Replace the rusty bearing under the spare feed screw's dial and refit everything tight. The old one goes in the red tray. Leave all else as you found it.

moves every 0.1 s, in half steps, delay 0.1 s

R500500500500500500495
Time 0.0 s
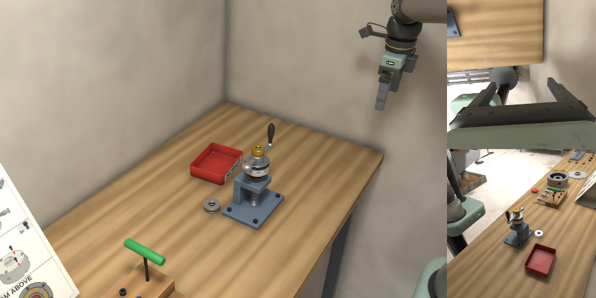C534 R603631503500600500554500584110e621556416

R484498492500510500500
R458498478500524500491
R433496465500536500500
R415494458500544500492
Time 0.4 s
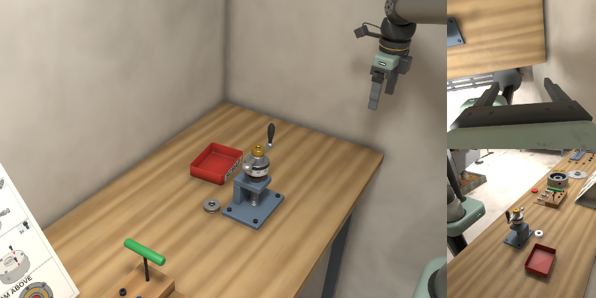C534 R597631500500600500564500577096e622556415

R407494454500550500500
R407494454500552500492
R409494454500552500500
R406494453500550500492
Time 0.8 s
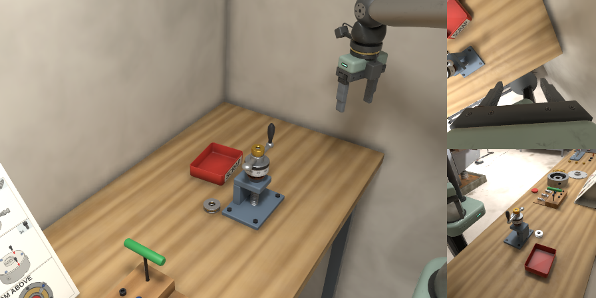C534 R578630490500600500588499548080e621555412

R406494453501550502500
R407494454501552502492
R407496454498552501500
R406496453498552501491
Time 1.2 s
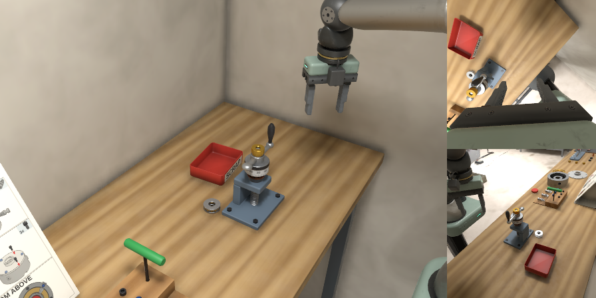C534 R557628480500600501599500511064e617556412

R408494452501552502500
R409494454501552502492
R407496454500552500500
R407496454498550501500
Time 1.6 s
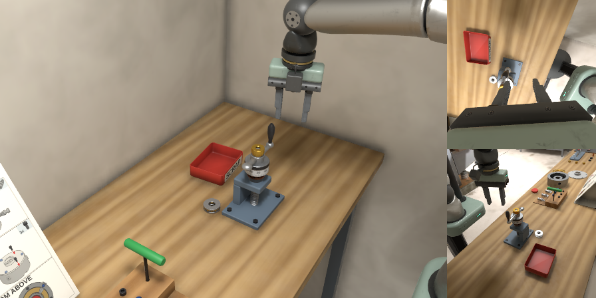C534 R537627469500600500596500472047e608558413

R429506465499540503500
R462524481501522502500
R484528494500510500500
R495516498
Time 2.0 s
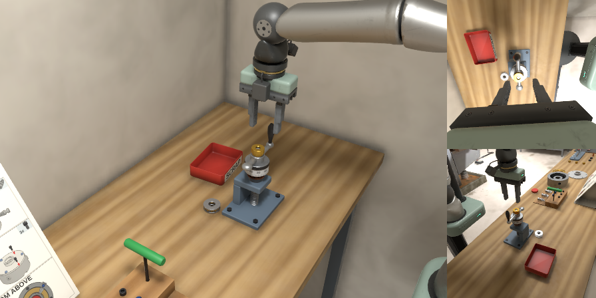C534 R524630463500600500586500450047e599560413

hold
R502500499
hold
hold
R498502501
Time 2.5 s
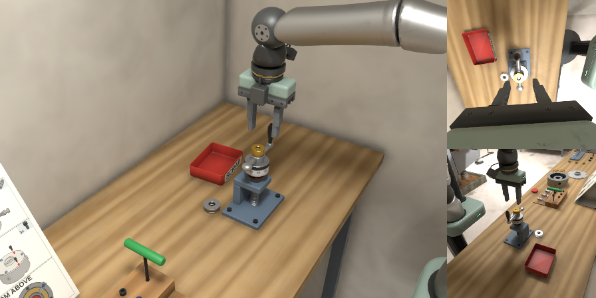C534 R524631462500600500586500449047e599560414

R493514499
R487528499
R488538498
R493542499
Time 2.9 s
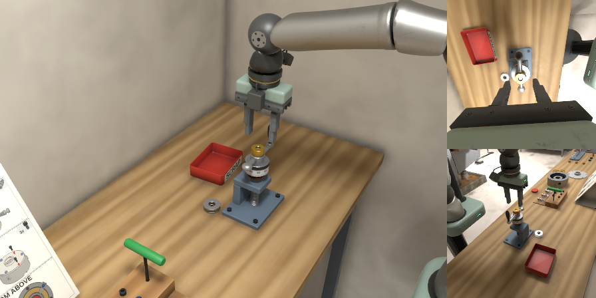C534 R522636462500600500586500449047e597561414

R497540499
R500538500
R502526499
R500510500
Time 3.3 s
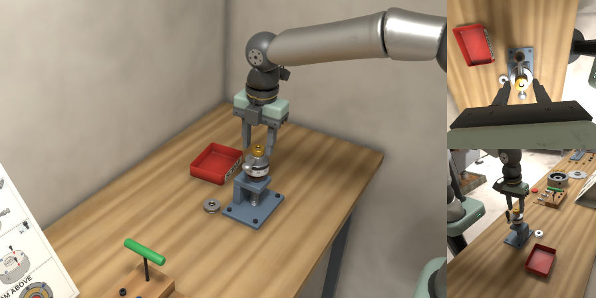C534 R521644462500600500586500449047e595562415

hold
hold
R500500500500500500460
R500500500500500500460
R500500500500500500461
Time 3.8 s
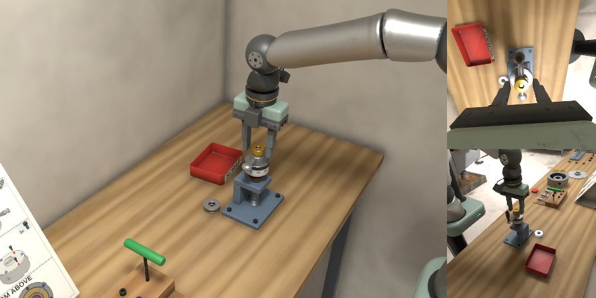C534 R521645462500600500586500449039e595562415

hold
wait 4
R500498500500474500500
R500498500500444500500
R500498500500414500500
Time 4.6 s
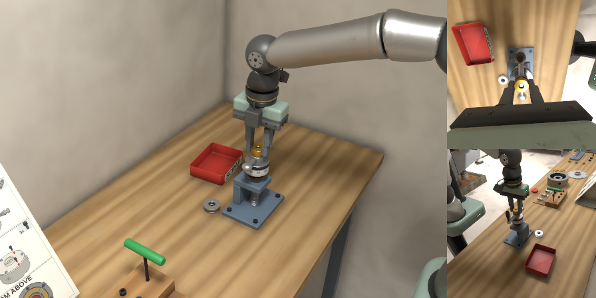C534 R521645462500600500589500455029e595562415

R501498502500396500500
R500496500500386500500
R500496500500384500500
R498496501500386500500
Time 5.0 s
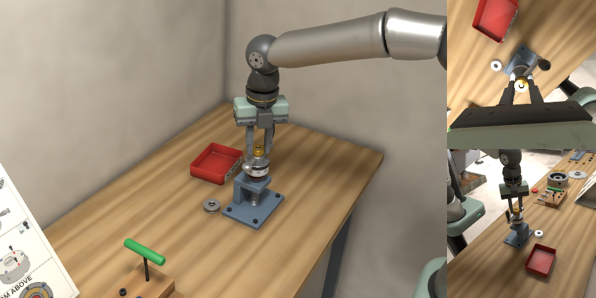C534 R521645462500600500596500527028e596562417

R498496501500386500500
R498496501500386500500
R498496501500386500500
R498496501500384500500
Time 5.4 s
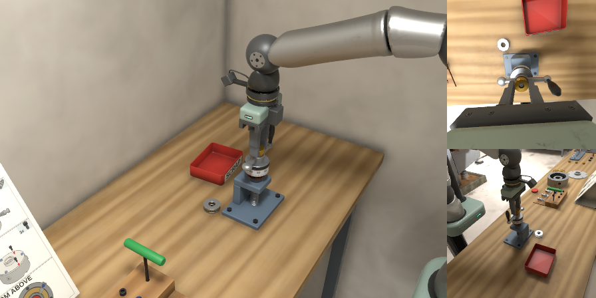C534 R522645462500600500542500591028e597562419

R497496499500384500500
R497496499500386500500
R497496499500386500500
R497494499500386500500
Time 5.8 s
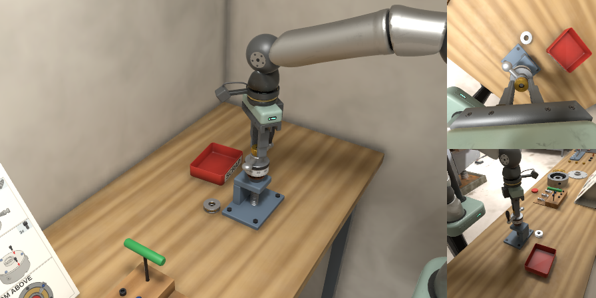C534 R522644462500600500458500591028e599562422

R497494499500386500500
R499494498500386500500
R499494498500386500500
R499494498500386500500
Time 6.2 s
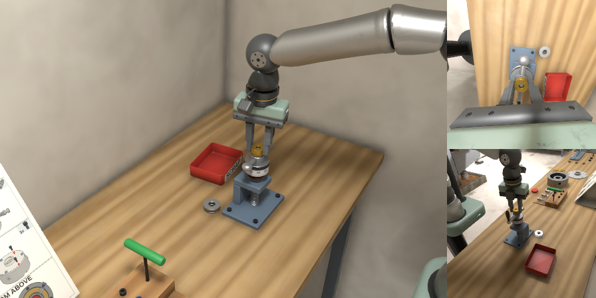C534 R521644463500600500404500527028e600562424

R499494498500390500500
R499494498500406500500
R501494497500430500500
R501494497500462500500
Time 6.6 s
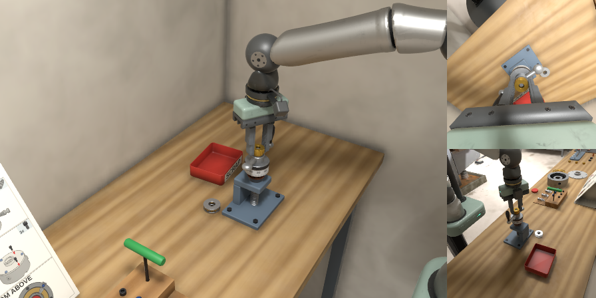C534 R521644463500600500414500450028e601562427

hold
hold
R501498497500500500511
R501500497500504500500
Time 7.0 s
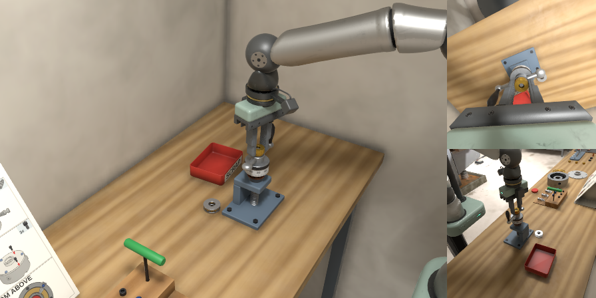C534 R521644462500600500424500436028e602563427

R501500497500528500500
R501502502500554500500
R501502502500582500500
R500502500500602500500
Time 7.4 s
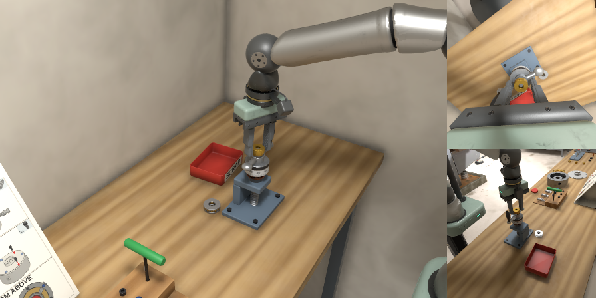C534 R521644462500600500412500452039e601562426

R500500500500610500500
R500500500500612500500
R500500500500612500500
R500500500500612500500
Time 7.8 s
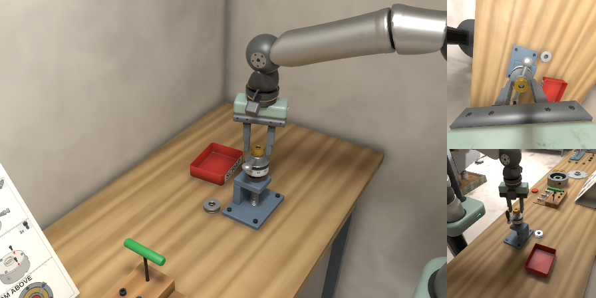C534 R521644462500600500405500531039e600562424

R500500500500612500500
R500500500500612500500
R500500500500612500500
R500500500500612500500
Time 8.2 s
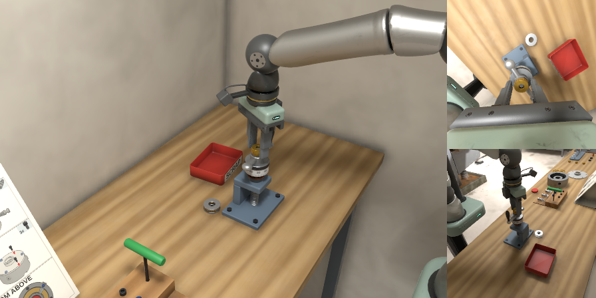C534 R521645462500600500460500592039e599562421

R500500500500612500500
R500500500500612500500
R500500500500612500500
R500500500500612500500
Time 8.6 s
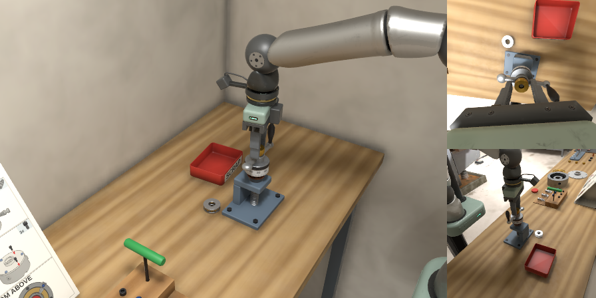C534 R521644462500600500543500590039e597562419

R500500500501614502500
R499500498501614502500
R501500497500612500500
R500500500498612501500
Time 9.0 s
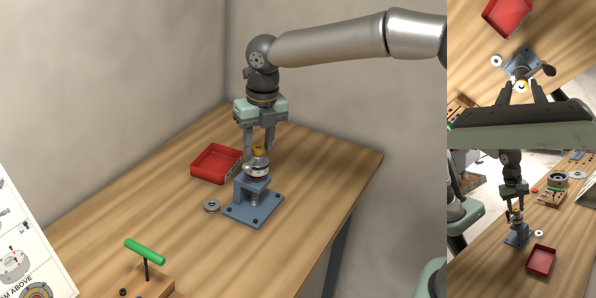C534 R521644462500600501596500526039e596562417

R500500500500612500500
R500500500500612500500
R500500500500612500500
R500500500500612500500
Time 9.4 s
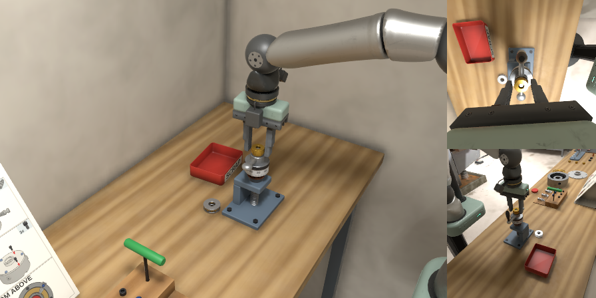C534 R521645462500600500584500445039e594562415

R500500500500612500500
R500500500501608502500
R500500500500590500500
R500500500500568500461
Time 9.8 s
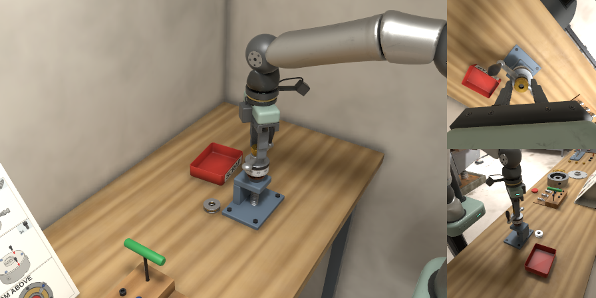C534 R521645462500600500515500401039e593562412

R500500500500538500500
hold
hold
R500500500500494500500
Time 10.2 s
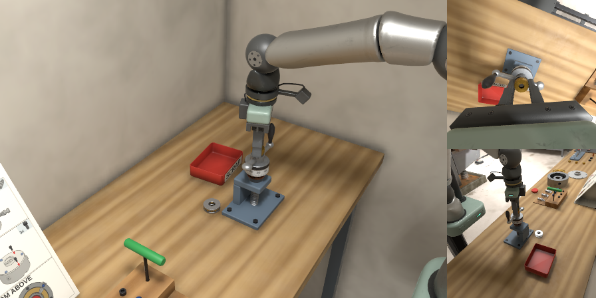C534 R521645462500600500482500402029e592562411

R500498500500474500500
R500496500500446500500
R502496499500418500500
R500496500500398500500
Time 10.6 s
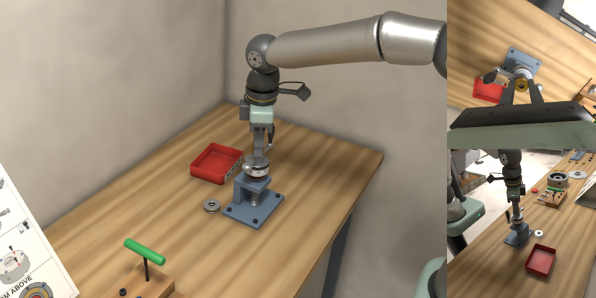C534 R521644462500600500503500400029e593562412

R500496500500390500500
R500496500500388500500
R500496500500388500500
R500496500500388500500
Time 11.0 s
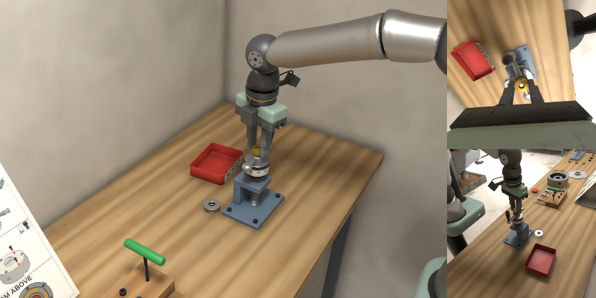C534 R521644462500600500574500433029e594562414

R500496500500388500500
R500494500500388500500
R500494500500386500500
R500494500500386500500
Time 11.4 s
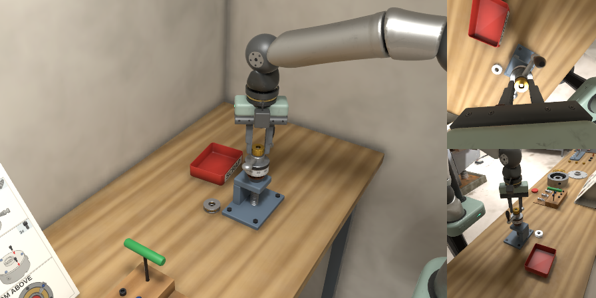C534 R521644462500600500599500511029e596562416

R500494500500388500500
R500494500500388500500
R500494500500388500500
R500494500500388500500
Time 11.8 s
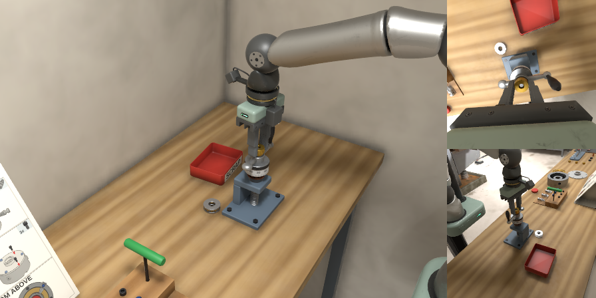C534 R521644462500600500557500582029e597562419

R500494500500388500500
R500494500500388500500
R500494500500388500500
R499492498500386500500
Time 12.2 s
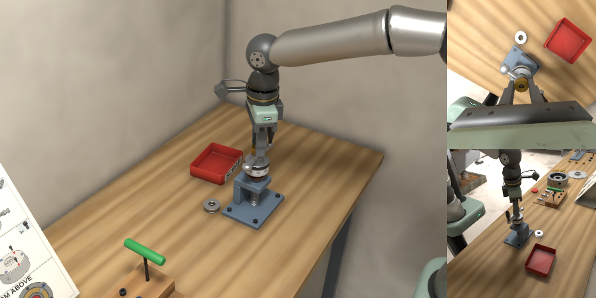C534 R521644462500600500476500597029e598562421

R499492498500388500500
R499492498500388500500
R499492498500388500500
R499492498500386500500
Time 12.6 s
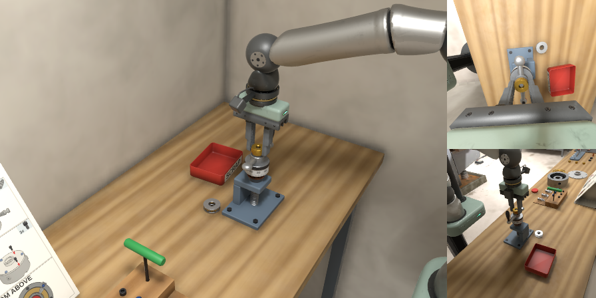C534 R521644462500600500411500545029e600562423

R499492498500386500500
R499492498500390500500
R499492498500410500500
R499492498500432500500
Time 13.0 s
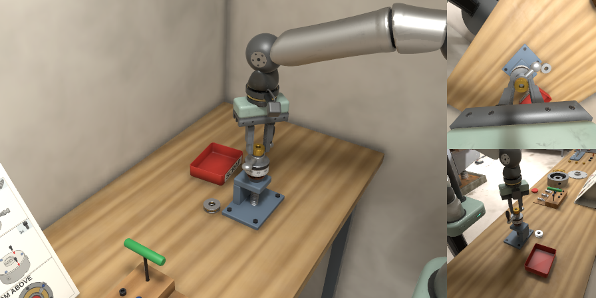C534 R521644462500600500407500463029e601562426

R500492500500462500500
hold
hold
R500496500500500500510
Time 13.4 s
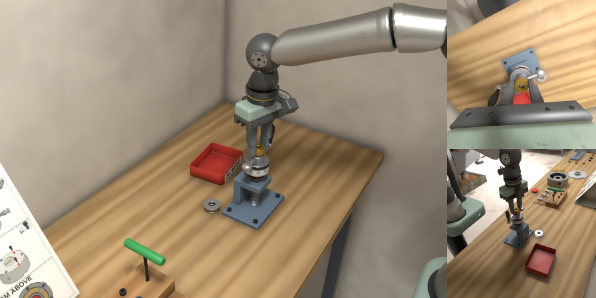C534 R521644462500600500424500436029e601563427

R500498500500504500500
R502504499500526500500
R502504499500554500500
R502502499500582500500
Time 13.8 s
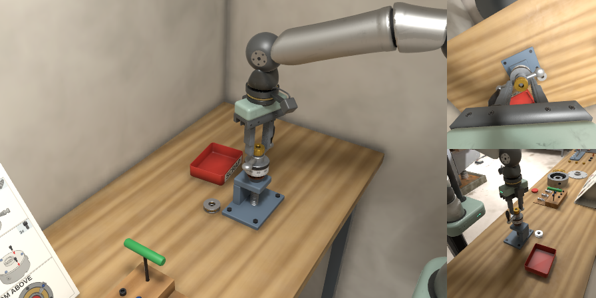C534 R521644462499600500419500442039e601562426

R500500500499602498500
R500500500500610500500
R500500500500612500500
R502500499500612500500
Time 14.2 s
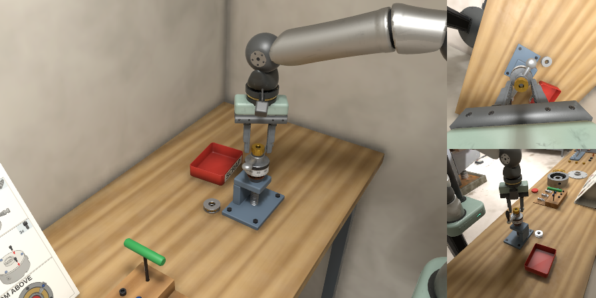C534 R521644462500600500400500510039e600562424

R500500500500612500500
R499500498500612500500
R500500500500612500500
R500500500500612500500
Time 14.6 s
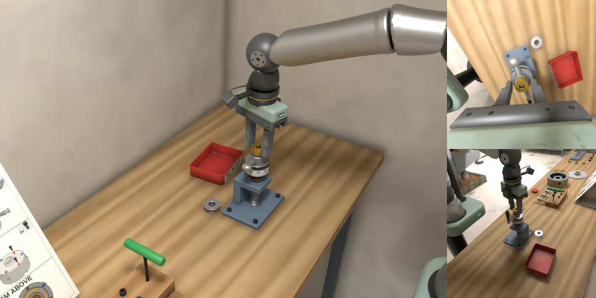C534 R521644462500600500442500581039e599562422

R500500500500612500500
R500500500500612500500
R500500500500612500500
R500500500500612500500
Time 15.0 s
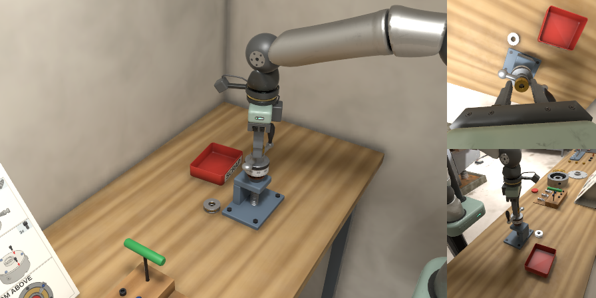C534 R521644462500600500523500597039e598562419

R500500500500612500500
R500500500500612500500
R500500500500612500500
R500500500501612502500
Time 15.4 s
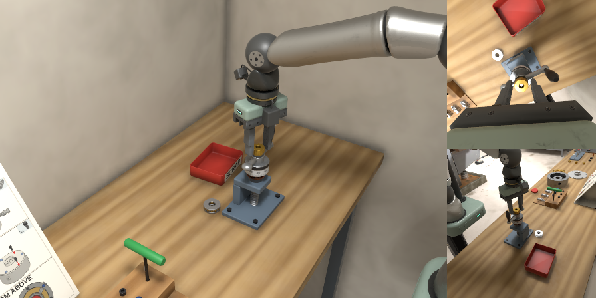C534 R521644462500600500588500547039e596562417

R500500500501614502500
R500500500500612500500
R500500500500612500500
R499500498500612500500
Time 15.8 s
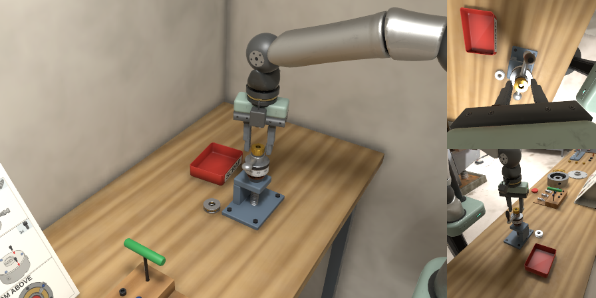C534 R521644462500600500593500464039e595562415

R499500498500612500500
R498500501500612500500
R500500500501610502500
R500500500501592502500
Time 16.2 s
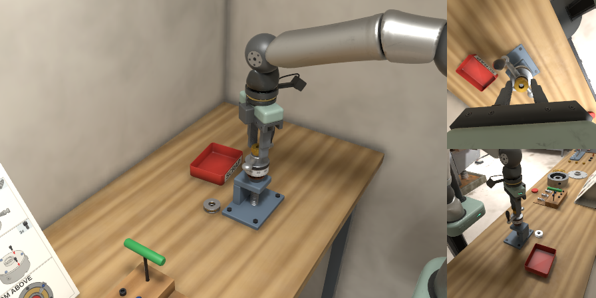C534 R521644462500600500535500406039e593562413

R500500500500568500461
R500500500500536500500
R500500500500512500500
hold
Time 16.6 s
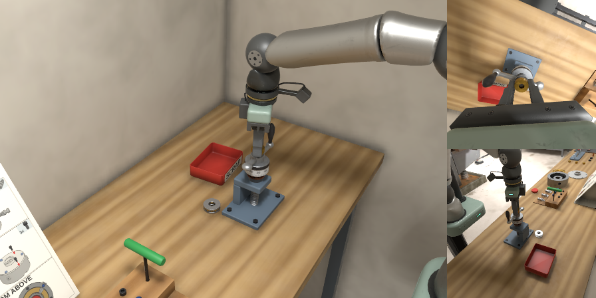C534 R521644462500600500483500401028e593562411

R500500500500494500500
R500498500500472500500
R500496500500446500500
R500496500500420500500
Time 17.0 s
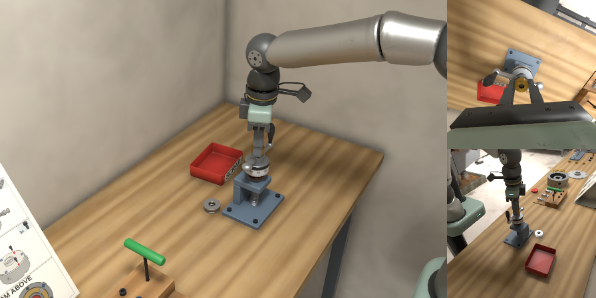C534 R521644462500600500491500400028e593562411

R500496500500398500500
R500496500500390500500
R500496500500388500500
R500496500500388500500
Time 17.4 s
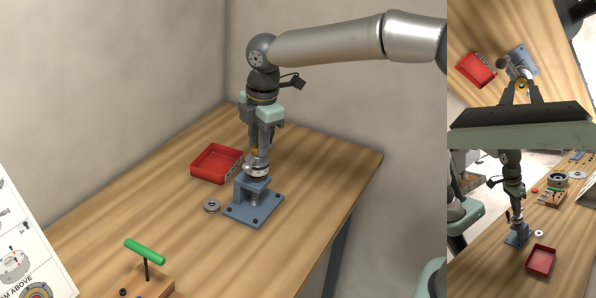C534 R521644462500600500558500419028e594562414

R500496500500388500500
R500494500500388500500
R500494500500388500500
R500494500500386500500
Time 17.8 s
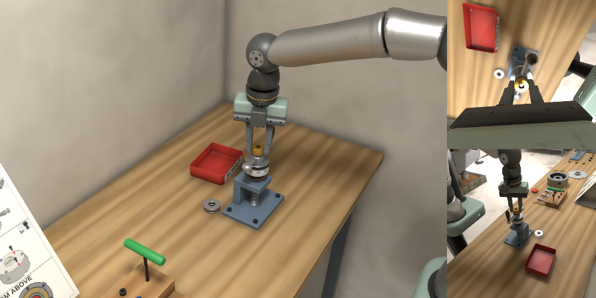C534 R521644462500600500600500490028e596562416

R500494500500388500500
R500494500500388500500
R500494500502386499500
R500494500500388500500
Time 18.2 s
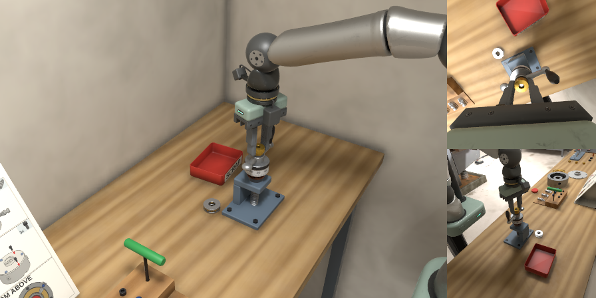C534 R521644462500600500573500569028e597562418

R500494500500388500500
R500494500500388500500
R500494500500388500500
R500494500500388500500
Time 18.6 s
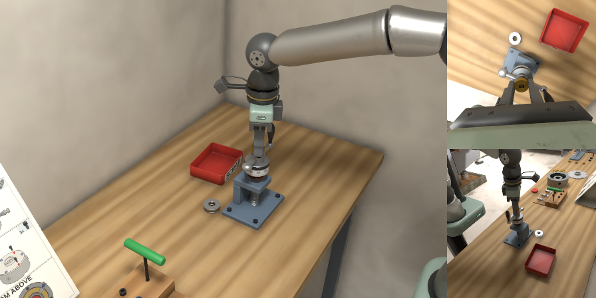C534 R521644462500600500496500600028e598562420

R500492500500388500500
R500492500500386500500
R500492500500388500500
R500492500500388500500
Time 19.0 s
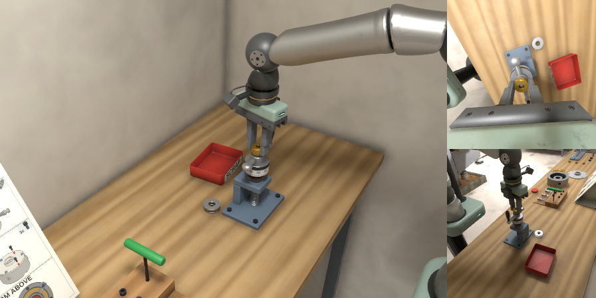C534 R521644462500600500422500563028e599562423

R500492500500388500500
R500492500500388500500
R500492500500390500500
R500492500500408500500
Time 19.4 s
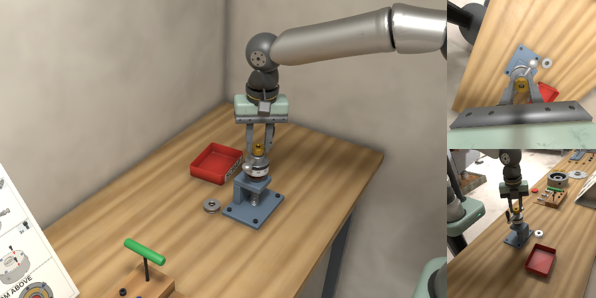C534 R521644462500600500401500483028e601562425

R500492500500432500500
R500492500500464500500
R500492500500488500500
hold
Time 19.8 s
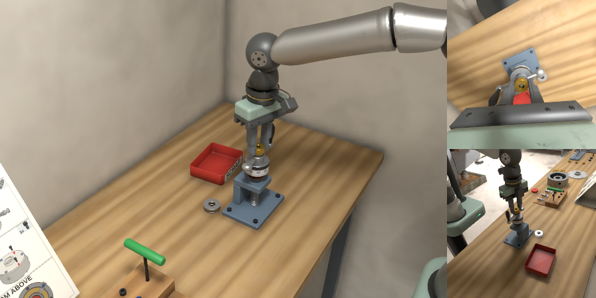C534 R521644462500600500423500436028e602562427

hold
R500496500500500500511
R500498500500504500500
R502502499500526500500
